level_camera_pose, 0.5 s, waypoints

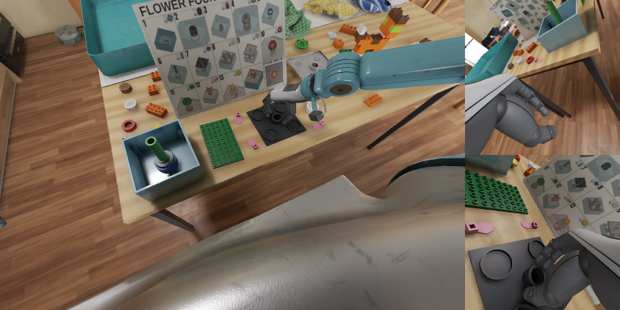R 141 464 378, 0 100 0, -81 0 59, 41, tips 15 18 125, 24 74 126, 6 75 125. L -502 408 30, 0 100 0, -44 0 -90, 10, tips 15 -29 124, 15 -64 126, 7 -43 74. Base. Camera 490, 0 89 46, 100 0 0
R535616345500600500419500559041t500500500i500500500m500500500 L374602258500600500456500410010t500500500i500500500m500500500 B500500500

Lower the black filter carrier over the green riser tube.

R535616344500600500419500559029t500506500i500494500m500495500
